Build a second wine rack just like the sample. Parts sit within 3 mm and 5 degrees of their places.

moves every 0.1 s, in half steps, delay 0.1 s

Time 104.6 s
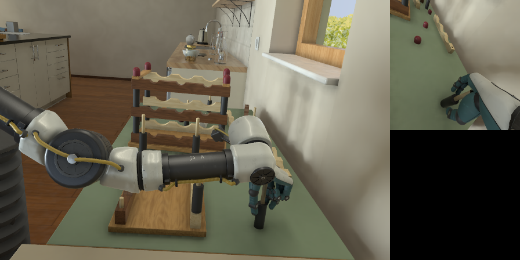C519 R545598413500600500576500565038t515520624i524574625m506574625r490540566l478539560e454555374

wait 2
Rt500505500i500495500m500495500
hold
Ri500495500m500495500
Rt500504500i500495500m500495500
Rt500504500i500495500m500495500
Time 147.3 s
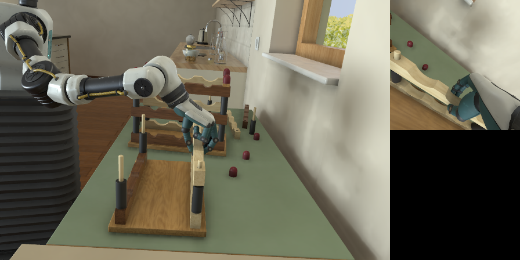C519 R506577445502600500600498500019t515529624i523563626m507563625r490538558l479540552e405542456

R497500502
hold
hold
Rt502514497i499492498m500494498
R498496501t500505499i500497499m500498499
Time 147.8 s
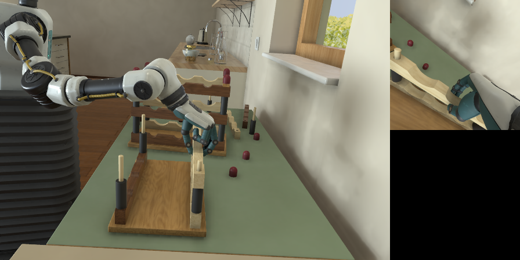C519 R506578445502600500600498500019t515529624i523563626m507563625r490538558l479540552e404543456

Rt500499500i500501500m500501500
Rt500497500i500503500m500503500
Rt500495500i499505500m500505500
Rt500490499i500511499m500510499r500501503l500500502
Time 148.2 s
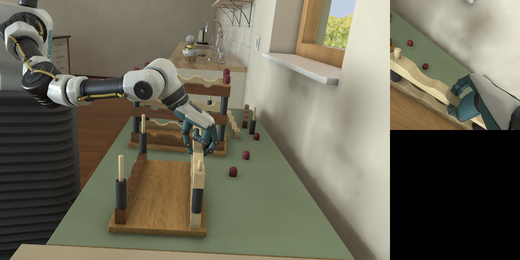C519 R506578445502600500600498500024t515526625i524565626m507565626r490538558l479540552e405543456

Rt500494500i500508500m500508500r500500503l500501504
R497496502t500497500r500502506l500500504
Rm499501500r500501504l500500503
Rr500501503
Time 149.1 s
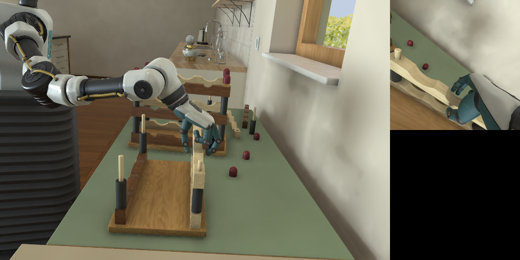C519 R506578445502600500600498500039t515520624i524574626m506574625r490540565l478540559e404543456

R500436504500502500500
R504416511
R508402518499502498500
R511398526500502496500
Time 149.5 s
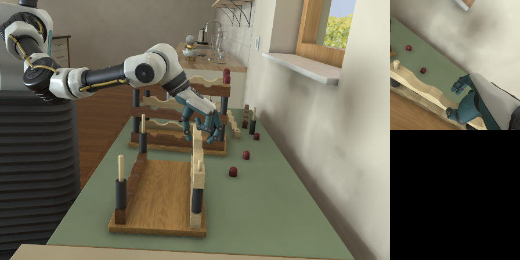C519 R507567446502600500600498499039t515520624i524574626m506574625r490540566l479539559e407539456

R512396528500502496500
R513400530500504496500
R510408529500504496500
R509418527500502496500
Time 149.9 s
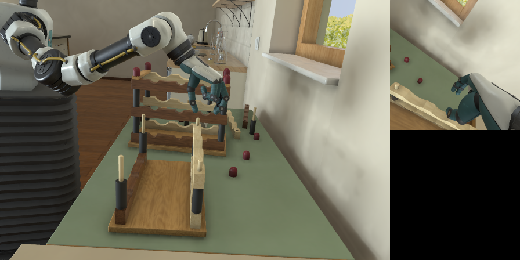C519 R510548450505600500600495498039t515520624i524574626m506574625r490540566l479539559e413534459

R506436522498502497500
R503452517498502497500
R500472512
R499486505
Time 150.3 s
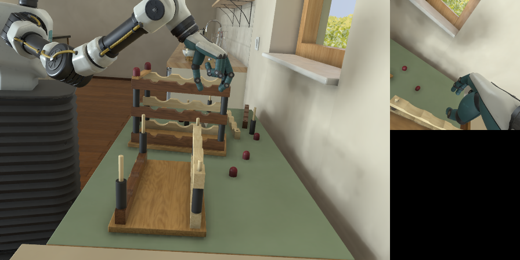C519 R512536455507600499600493496039t515520624i524574626m506574625r490540566l479539559e418530463

hold
hold
hold
B498502503
B492508512
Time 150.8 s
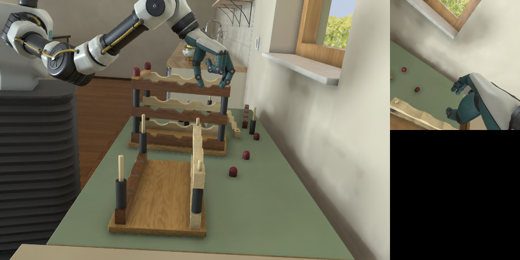C519 R512535455508600499600492496039t515520624i524574626m506574625r490540566l479539559e418530463

B484516526
B475524539
B467531550
B461537558
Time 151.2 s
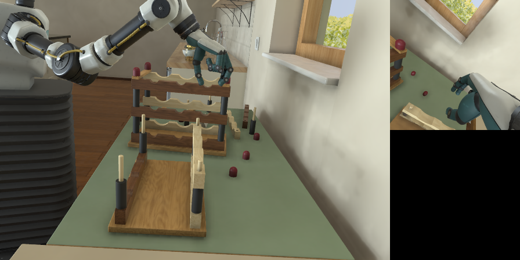C519 R512535471507600500600493503039t515520624i524574626m506574625r490540566l479539559e417530473

B457540565
B454542569
B453543571
B455541568
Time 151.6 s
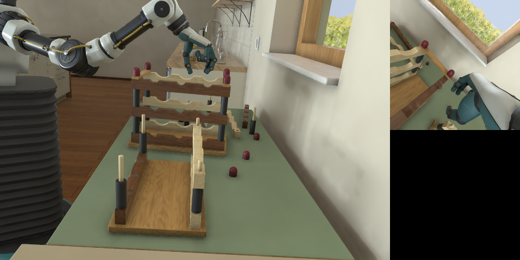C519 R502535517507600501597493521039t515520624i524574626m506574625r490540566l479539559e409530501

B458538563
B462534557
B470529546
B478522535
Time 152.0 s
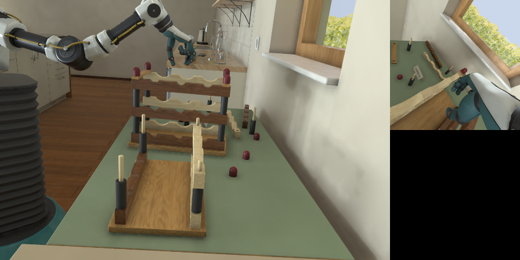C519 R485534559507600502592492539039t515520624i524574626m506574625r490540566l479539559e397530526

B487513521
B494505509
hold
hold
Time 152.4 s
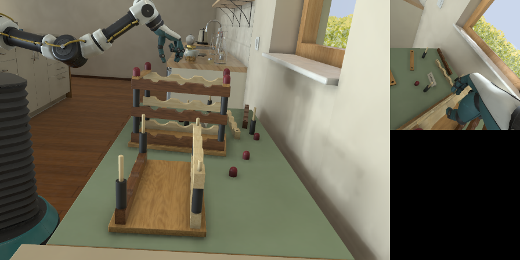C519 R476534574507600503589492546039t515520624i524574626m506574625r490540566l479539559e391529535

hold
hold
hold
R495494499
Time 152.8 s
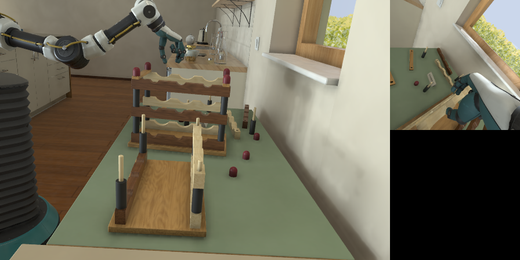C519 R477535574507600503589492546039t515520624i524574626m506574625r490540566l479539559e391530535

hold
hold
hold
hold
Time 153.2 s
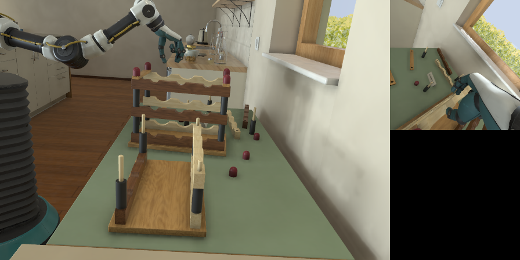C519 R477535574507600503589492546039t515520624i524574626m506574625r490540566l479539559e391530535

R503496521501498497500
R512500544503496493500
R523502575506494490500
R527504593509494488500
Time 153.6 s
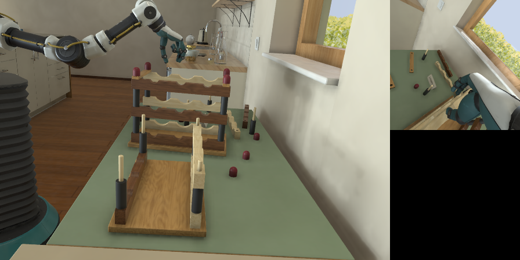C519 R479535579509599504588490547039t515520624i524574626m506574625r490540566l479539559e392530538

R528504606510492485500
R529506611509492483500
R527506612510492482500
R522508612512494481500
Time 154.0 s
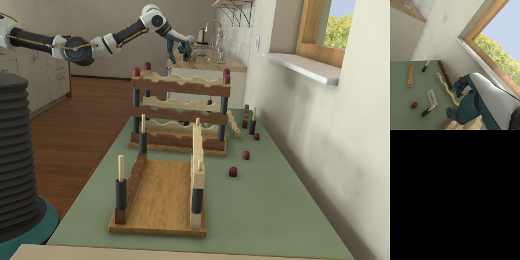C519 R485537600518598511584479551039t515520624i524574626m506574625r490540566l479539559e393530550

R520514612512494481500
R517520611511494479500
R514526610513494478500
R509534606516494476500
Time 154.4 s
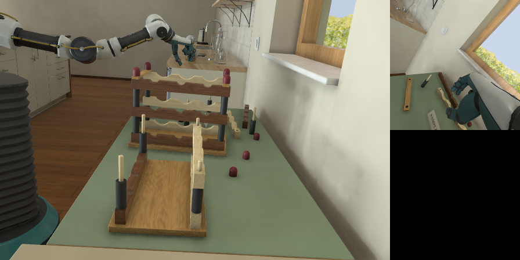C519 R491540622529594519578465552039t515520624i524574626m506574625r490540566l479539559e392530563

R505544595518496475500
R501554581516496476500
R497552562516498479500
R495544543513500483500
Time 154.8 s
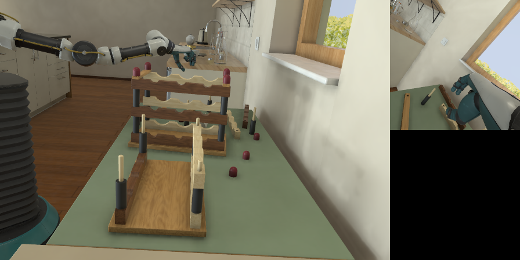C519 R493550640542586530570449550039t515520624i524574626m506574625r490540566l479539559e390534572

R493524523
R493508509
R493496500502500499500
hold
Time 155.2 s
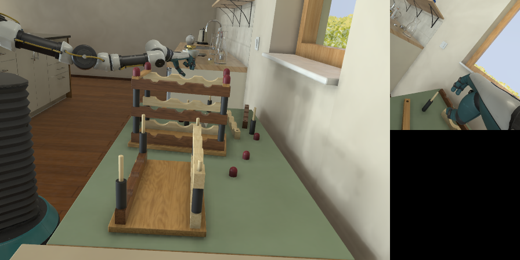C519 R493555645547582534567442547039t515520624i524574626m506574625r490540566l479539559e388538575

R495494499
hold
hold
hold
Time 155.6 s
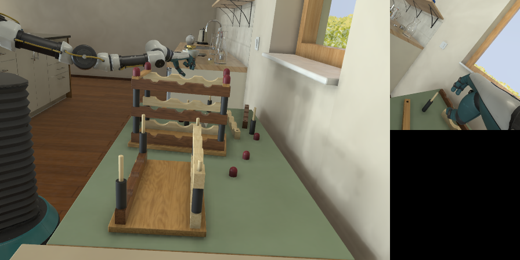C519 R493555645547582534567442547039t515520624i524574626m506574625r490540566l479539559e388538575

hold
hold
R492494498
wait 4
R492494502
R490492511502498496500
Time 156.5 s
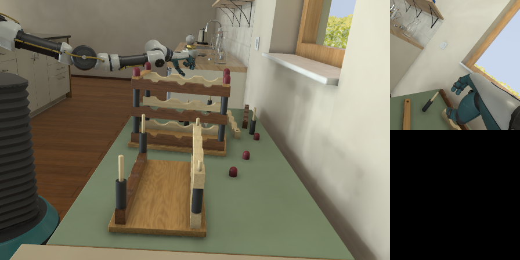C519 R493554645547582534567442547039t515520624i524574626m506574625r490540566l479539559e388539575

R485490523505496492500
R482488532509494488500
R480484540512494486500
R476484547514496485500
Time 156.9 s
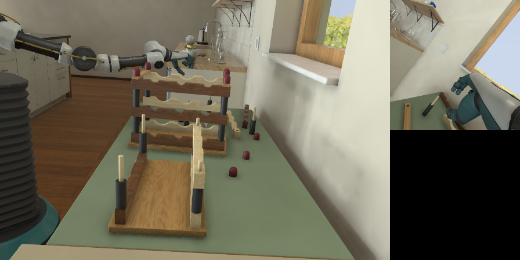C519 R491553648549579537563438547039t515520624i524574626m506574625r490540566l479539559e387540576

R475486545515500482500
R474490543516504484500
R477496535517508485500
R477506528514512489500
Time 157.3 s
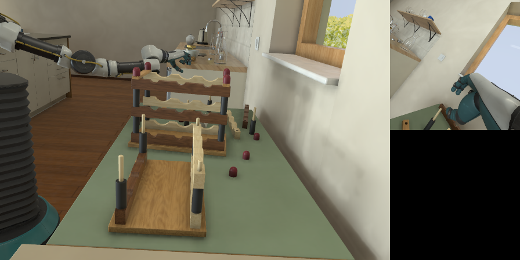C519 R488551658557569545556427541039t515520624i524574626m506574625r490540566l479539559e384544581

R476520519512518493500e467536531
R477532509510522497500e466536532
R478550502505524504500e465536530
R476566495500526512500
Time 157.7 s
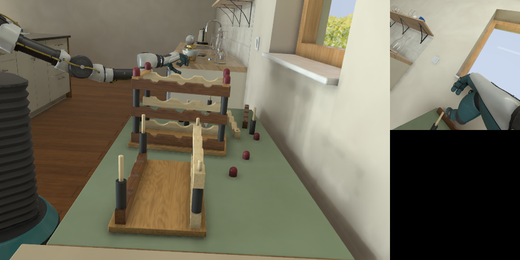C519 R486555662565562545555422528039t515520624i524574626m506574625r490540566l479539559e378551587

R473572493498524515500
R470582492493522520500
R467582492492520521500
R465580493490516522500
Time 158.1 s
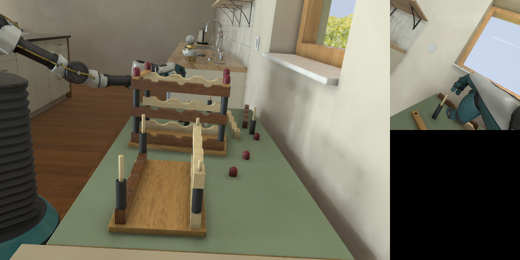C519 R482570661565569534567428519039t515520624i524574626m506574625r490540566l479539559e371557593

R466570494491512520500
R471556494491508517500
R477538497494504513500
R485520498
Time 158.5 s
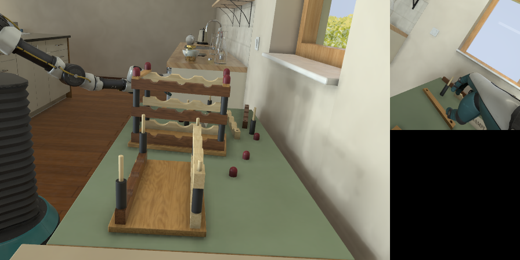C519 R476586659557579524577439517039t515520624i524574626m506574625r490540566l479539559e366561596

hold
hold
hold
hold
hold
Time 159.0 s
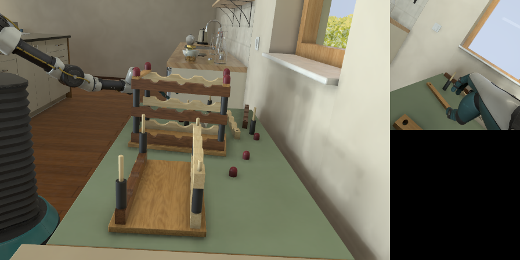C519 R474589659555581522579442517039t515520624i524574626m506574625r490540566l479539559e365561596

R497494499
hold
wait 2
R487498498497506507500
R474502499497510514500
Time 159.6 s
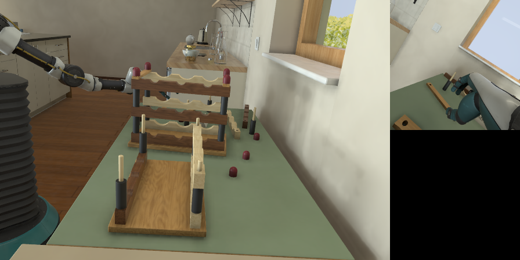C519 R474589659554581522579442517039t515520624i524574626m506574625r490540566l479539559e365561596

R457506502494514522500
R448510498491516528500
R441506495490518534500
R437504488489516537500
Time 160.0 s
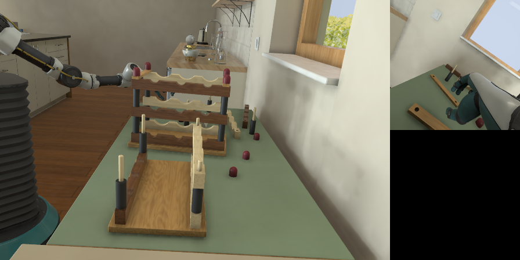C519 R466591659543589514589456511039t515520624i524574626m506574625r490540566l479539559e361562599

R435500485490514538500
R431500483490512538500
R434498479489510537500
R440500477490508534500
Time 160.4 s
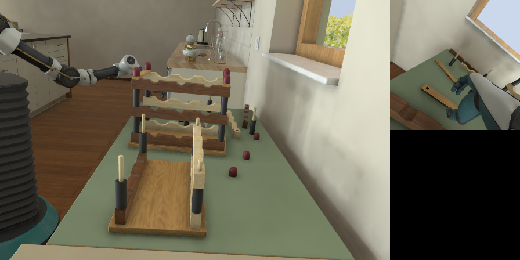C519 R453593656520598505598480505039t515520624i524574626m506574625r490540566l479539559e357563602

R450498479493506527500
R459496482494506522500
R471496487498504515500
R483494491498502508500
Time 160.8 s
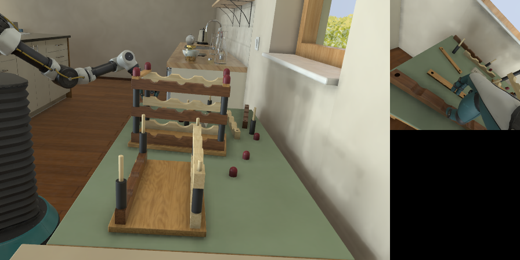C519 R443593652503600501600497501039t515520624i524574626m506574625r490540566l479539559e355564603

hold
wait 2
R498494501500500500500
hold
R497506499
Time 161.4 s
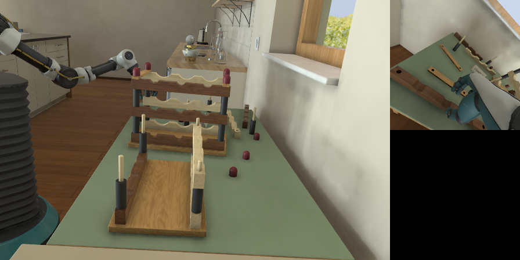C519 R442593651500600500600500501039t515520624i524574626m506574625r490540566l479539559e355564603

R496524498
R498542497
R498552497
R499552498
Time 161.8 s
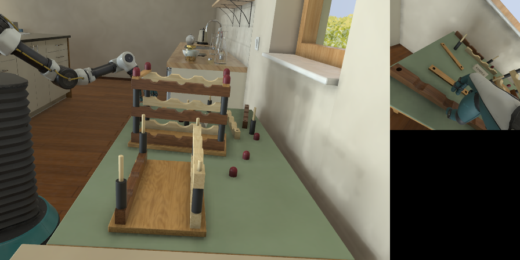C519 R442597651500600500600500501039t515520624i524574626m506574625r490540566l479539559e355565602

R497544499
R497528499500500500500
R497520499
R497508499
